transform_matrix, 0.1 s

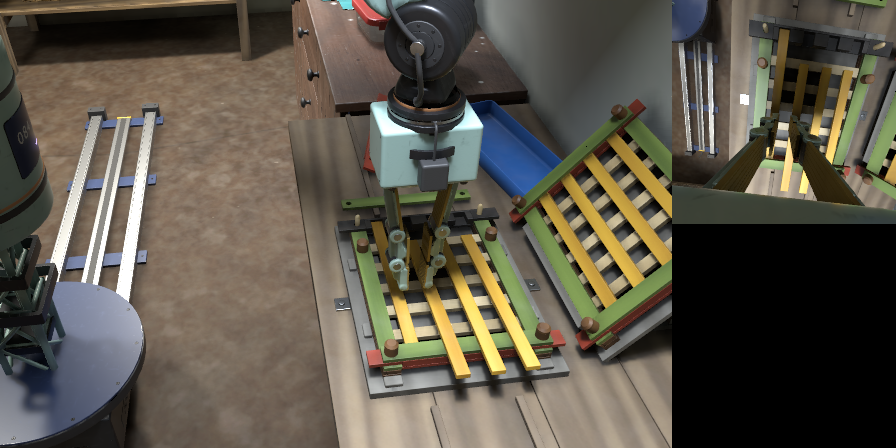R 759 -470 68, 0 -4 -100, 100 0 0, 21. Camera 563 -1142 706, 10 77 -63, 99 -13 -1
matrix: -0.001 1.000 0.004 0.759 0.999 0.001 -0.037 -0.470 -0.037 0.004 -0.999 0.068; gripper: 0.021

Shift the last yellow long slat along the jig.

matrix: -0.002 1.000 -0.001 0.742 1.000 0.002 -0.008 -0.451 -0.008 -0.001 -1.000 0.065
